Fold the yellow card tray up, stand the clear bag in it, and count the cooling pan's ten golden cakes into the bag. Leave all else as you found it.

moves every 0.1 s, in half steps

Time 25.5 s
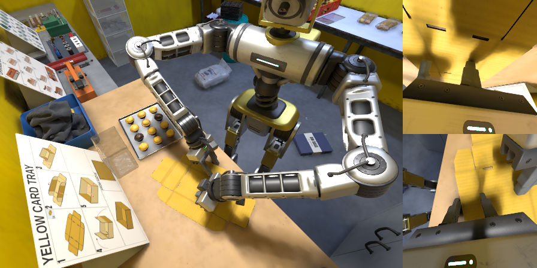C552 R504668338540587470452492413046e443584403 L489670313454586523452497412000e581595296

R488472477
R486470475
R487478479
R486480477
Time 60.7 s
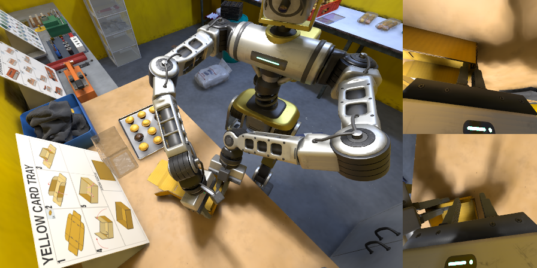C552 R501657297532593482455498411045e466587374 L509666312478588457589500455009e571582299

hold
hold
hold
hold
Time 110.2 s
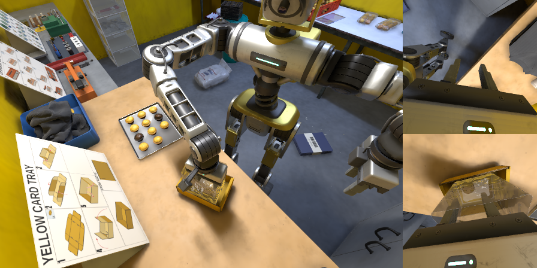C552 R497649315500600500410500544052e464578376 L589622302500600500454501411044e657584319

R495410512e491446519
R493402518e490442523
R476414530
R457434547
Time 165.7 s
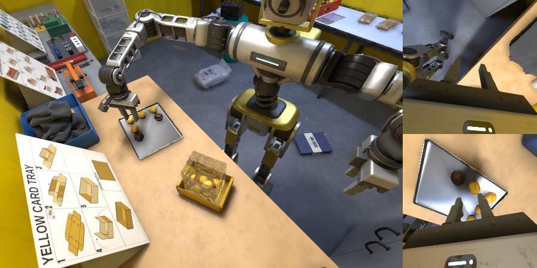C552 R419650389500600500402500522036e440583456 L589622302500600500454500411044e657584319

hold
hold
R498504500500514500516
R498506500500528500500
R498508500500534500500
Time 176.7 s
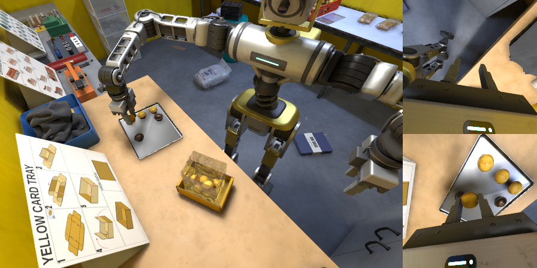C552 R419650387500600500517500599036e440582455 L589622302500600500454500411044e657584319

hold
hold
R523492482500488500500
R545482461500474500500
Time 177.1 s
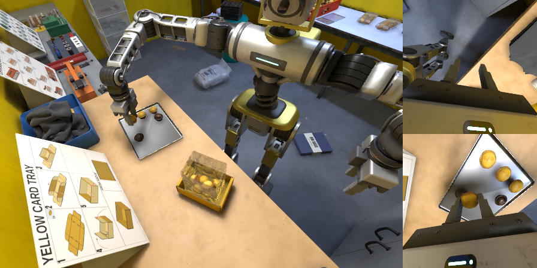C552 R422649385500600500510500599036e440582454 L589622302500600500454500411044e657584319

R553476452500466500500
R557476452500466500500e493480461
R559476452500466500500
R558478450500464500500
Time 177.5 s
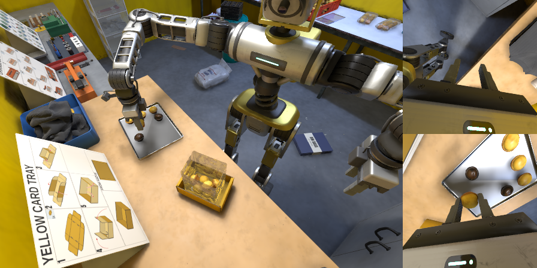C552 R434644374500600500484500599036e438578446 L589622302500600500454500411044e657584319

R558478450500464500500
R560478450500464500500
R560476450500466500500
R558476450500466500500
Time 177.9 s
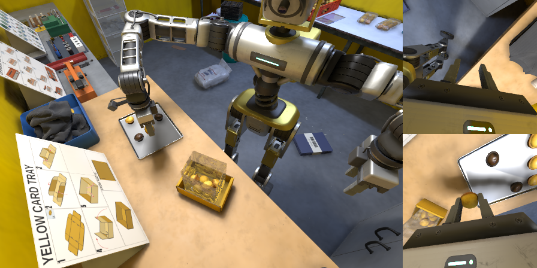C552 R447638362500600500458500591036e438575435 L589622302500600500454500411044e657584319

R558476450500464498500
R557478452500464498500e510476441
R558478450500464500500e512478441
R558476450500466500500e514484439
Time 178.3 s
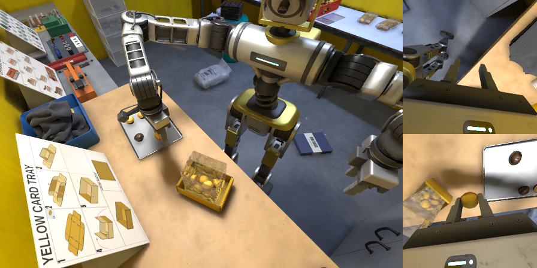C552 R460633351500600500434500576036e439571421 L589622302500600500454500411044e657584319

R560476450500466500500
R558476450498464500500
R558476450498464500500
R560478450500466500500
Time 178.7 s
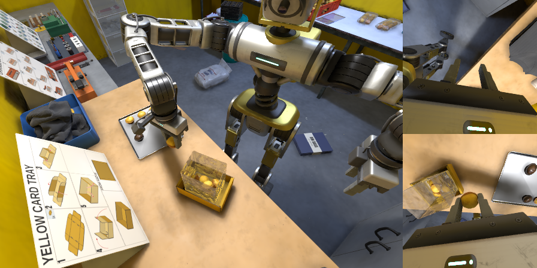C552 R473628340500600500417500555036e444568408 L589622302500600500454500411044e657584319

R564484446500472500500
R568488440500480500500
R572496437500490500500
R575508435
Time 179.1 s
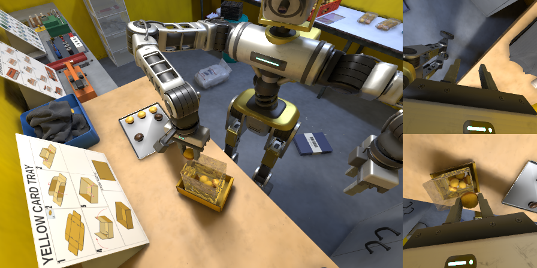C552 R488626326500600501410499544036e453567391 L589622302500600500454500411044e657584319

R558536446
R537562458e533526456
R516582475e518534473
R501590486
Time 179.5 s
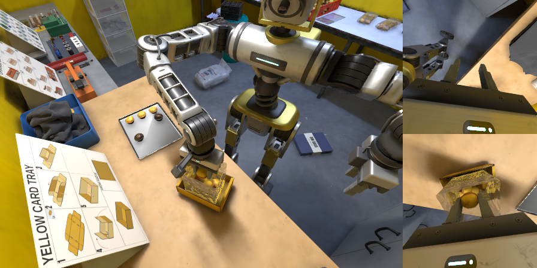C552 R495641318500600501410499544036e460573380 L589622302500600500454500411044e657584319

R495586492
R496574494
R498544496
R498514498
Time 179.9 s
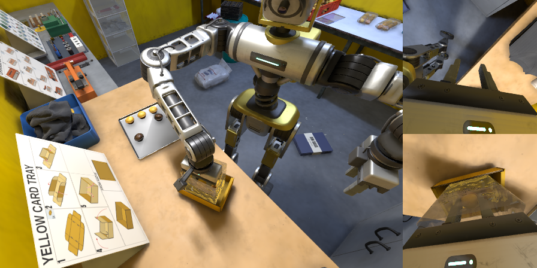C552 R494654317500600500410500545036e461581378 L589622302500600500454500411044e657584319

hold
hold
hold
hold
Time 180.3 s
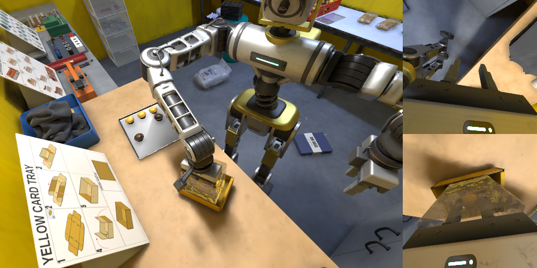C552 R494654317500600500410500544036e461581378 L589622302500600500454500411044e657584319

hold
hold
hold
hold
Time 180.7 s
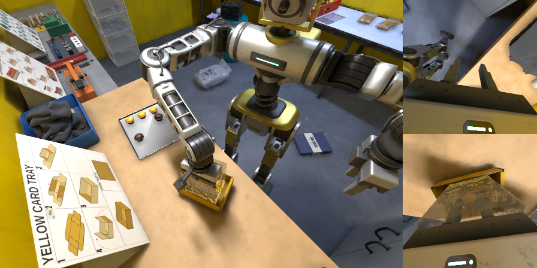C552 R494654317500600500410500544036e461581378 L589622302500600500454500411044e657584319

hold
hold
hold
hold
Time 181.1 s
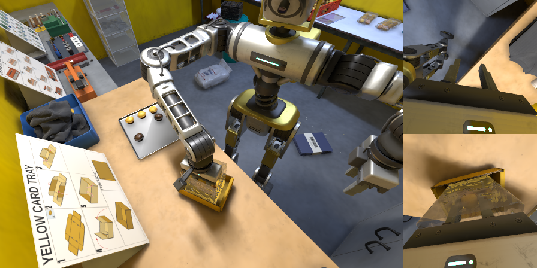C552 R494654317500600500410500545036e461581378 L589622302500600500454500411044e657584319

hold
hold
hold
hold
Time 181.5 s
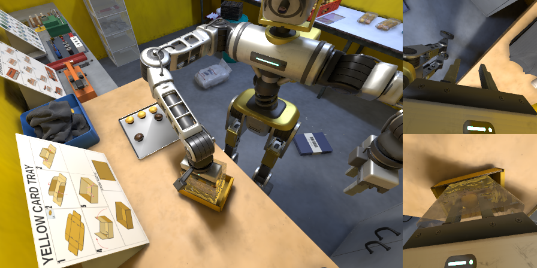C552 R494654317500600500410500545036e461581378 L589622302500600500454500411044e657584319

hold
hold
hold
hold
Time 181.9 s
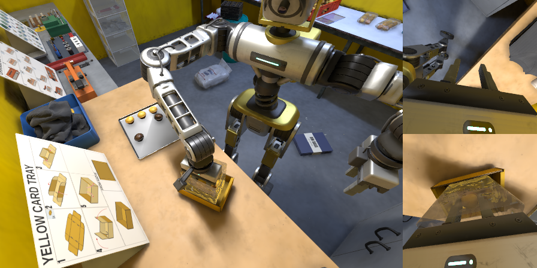C552 R494654317500600500410500545036e461581378 L589622302500600500454500411044e657584319

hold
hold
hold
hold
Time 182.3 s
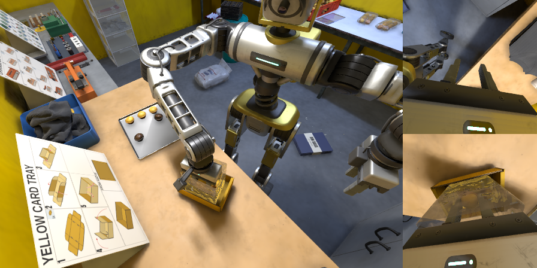C552 R494654317500600500410500545036e461581378 L589622302500600500454500411044e657584319

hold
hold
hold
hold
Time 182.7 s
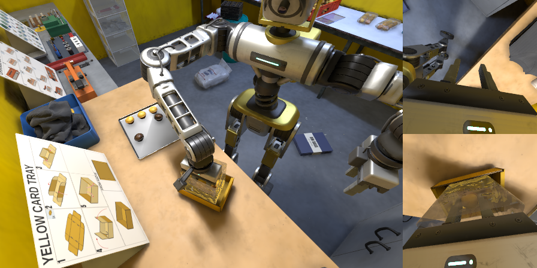C552 R494654317500600500410500545036e461581378 L589622302500600500454500411044e657584319

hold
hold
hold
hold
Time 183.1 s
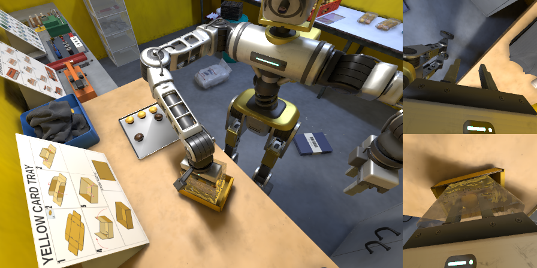C552 R494654317500600500410500545036e461581378 L589622302500600500454500411044e657584319

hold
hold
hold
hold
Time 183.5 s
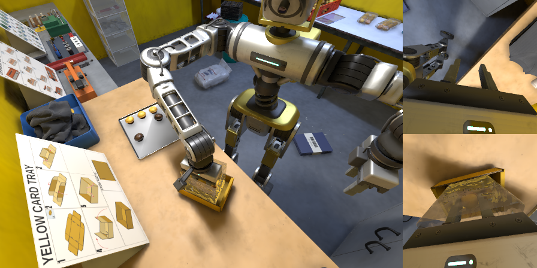C552 R494654317500600500410500545036e461581378 L589622302500600500454500411044e657584319

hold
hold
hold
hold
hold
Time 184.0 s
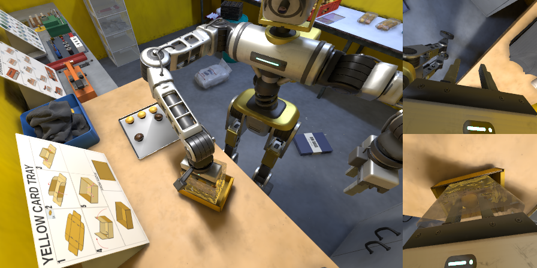C552 R494654317500600500410500545036e461581378 L589622302500600500454500411044e657584319

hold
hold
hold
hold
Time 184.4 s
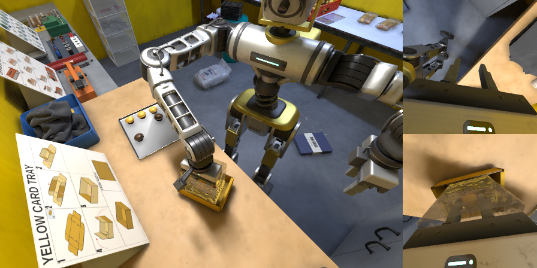C552 R494654317500600500410500545036e461581378 L589622302500600500454500411044e657584319

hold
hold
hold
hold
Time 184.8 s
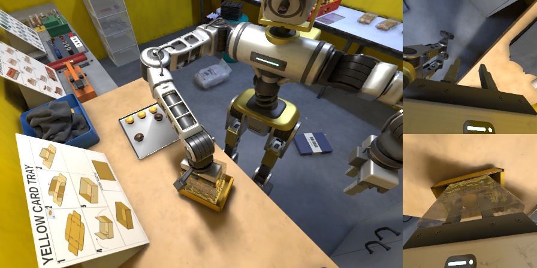C552 R494654317500600500410500545036e461581378 L589622302500600500454500411044e657584319

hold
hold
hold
R498498500500500500516
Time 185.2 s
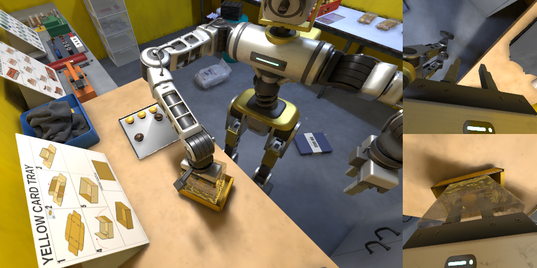C552 R494654317500600500410500545036e461581378 L589622302500600500454500411044e657584319

hold
R500500500
hold
R502482502
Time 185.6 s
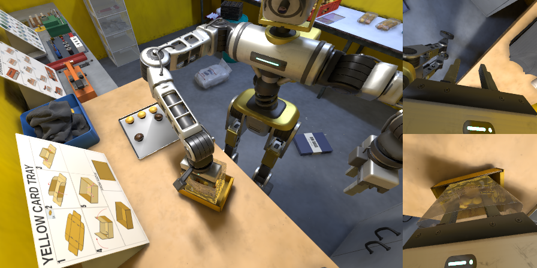C552 R494653317500600500410500545052e461581379 L589622302500600500454500411044e657584319

R502446504
R501416508
R503400510
R494406526
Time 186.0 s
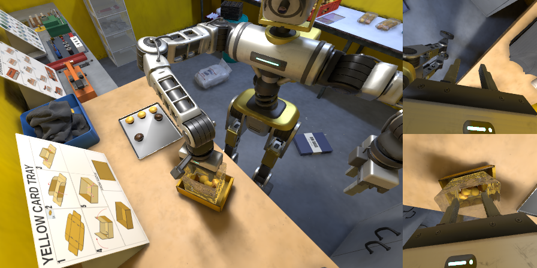C552 R494637318500600500410500545052e460573381 L589622302500600500454500411044e657584319

R474428552
R457460573
R446488585500498498500
R442510588500496498500
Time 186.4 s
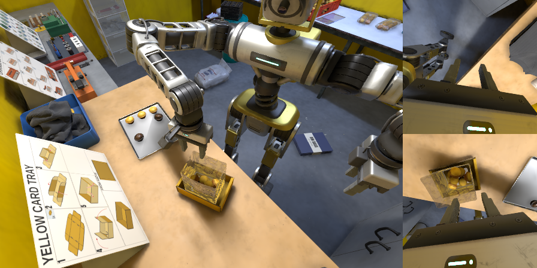C552 R486627333500600499410500544052e450567395 L589622302500600501454501411044e657584319

R442522590502494500500e450508591
R442528590502494500500e458510593
R444530590502494500500
R444530590502492500500
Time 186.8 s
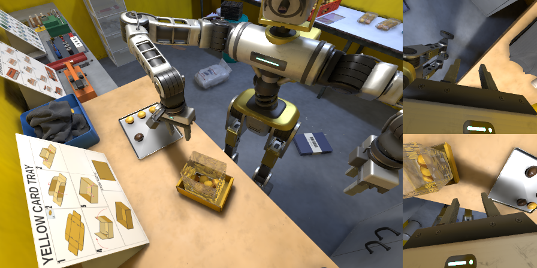C552 R474632353500600500408500540052e440570417 L589622302500600501454501411044e657584319

R444530588502492500500
R444530588500492500500
R444530588500492500500
R444530588502492500500
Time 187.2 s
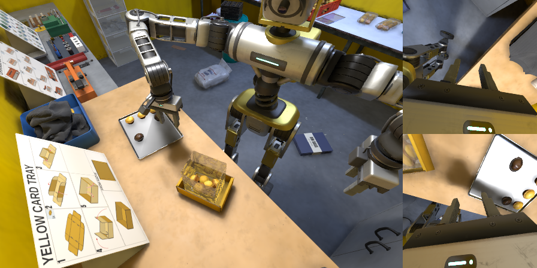C552 R462639373500600499406500534052e438577441 L589622302500600501454501411044e657584319

R446530589502494500500
R446528589502494500500
R444528590500492500500
R444530590500492500500
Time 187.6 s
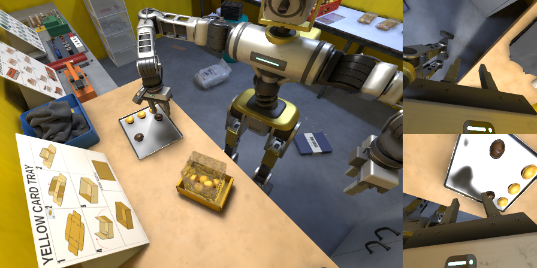C552 R450645393501600500404501529052e444584465 L589622302500600501454501411044e657584319

R444530588502492502500
R444528586502492502500
R444528586500494500500e554524568
R451536577500494500500e546522553
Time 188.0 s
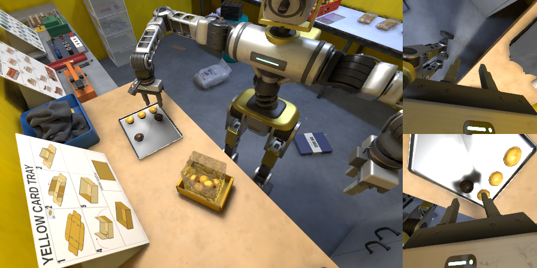C552 R438652413500600500403500524052e455589482 L589622302500600501454501411044e657584319

R464550558
R478546535
R491522513
R498504502
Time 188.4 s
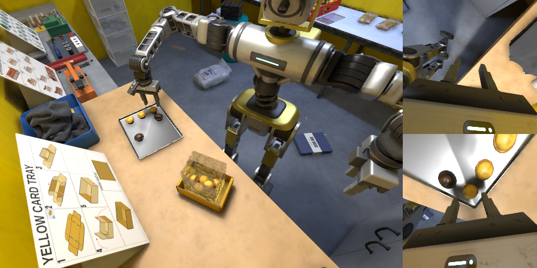C552 R432660421500600500402500522052e459591487 L589622302500600500454500411044e657584319

hold
hold
hold
hold
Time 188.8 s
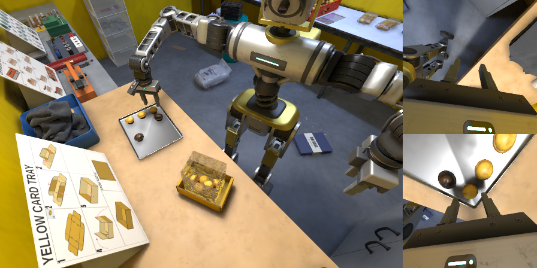C552 R432660421500600500402500522052e459591487 L589622302500600500454500411044e657584319

hold
hold
hold
hold
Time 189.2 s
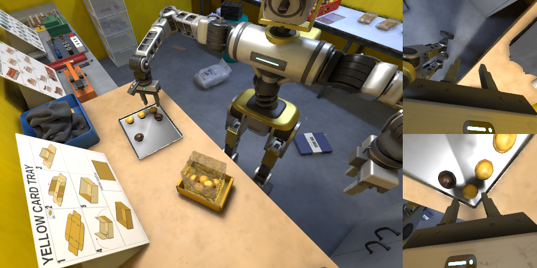C552 R432660421500600500402500522052e459591487 L589622302500600500454500411044e657584319

hold
hold
hold
hold
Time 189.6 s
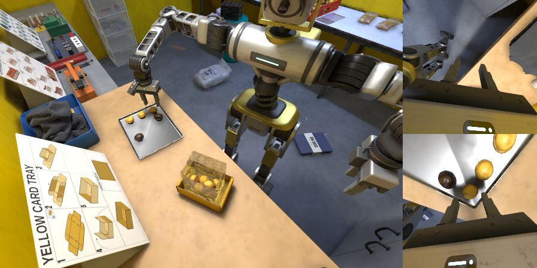C552 R432660421500600500402500522052e459591487 L589622302500600500454500411044e657584319

R500538498
R500568496
R500550496
R500516498
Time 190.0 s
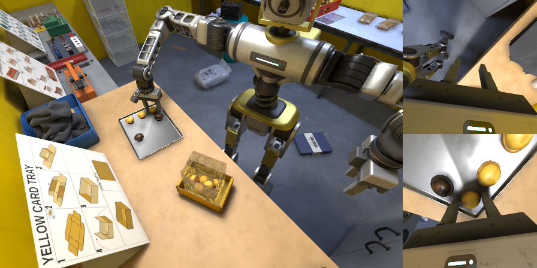C552 R432670420500600500402500522052e457590484 L589622302500600500454501411044e657584319

hold
hold
R500500500
hold
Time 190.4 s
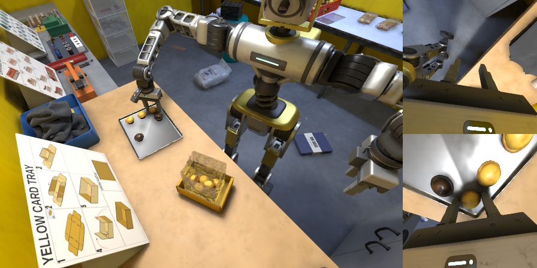C552 R432670420500600500402500522052e457590484 L589622302500600500454500411044e657584319

hold
hold
R500502500500500500484
hold
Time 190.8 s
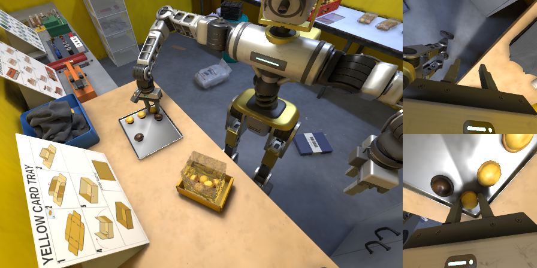C552 R433670420500600500402500522036e457590484 L589622302500600500454500411044e657584319

hold
R500498500
R500496500
R500490500
R500466500
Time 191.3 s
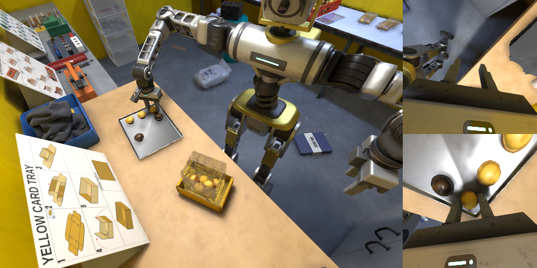C552 R433669420500600500402500522036e457590484 L589622302500600500454500411044e657584319

R502438498
R509416487e508508507
R516412477e498506498
R511444483
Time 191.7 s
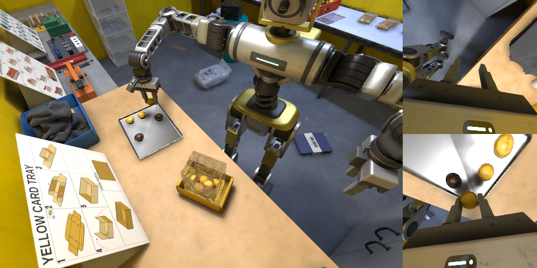C552 R434652418500600500402500522036e459591486 L589622302500600500454501411044e657584319

R504482494
hold
hold
hold
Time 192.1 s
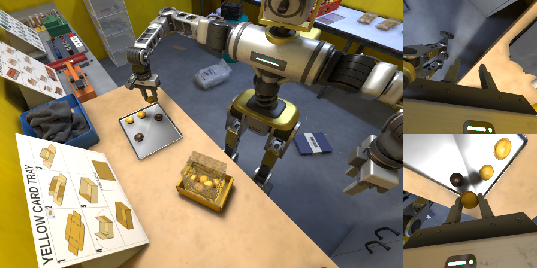C552 R435650417500600500402500522036e458591485 L589622302500600500454500411044e657584319

hold
hold
R500502500
hold
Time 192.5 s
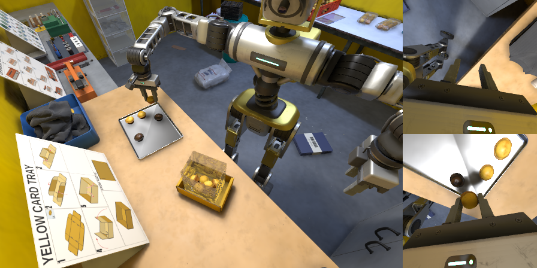C552 R435650417500600500402500522036e458591485 L589622302500600500454500411044e657584319

hold
hold
hold
hold
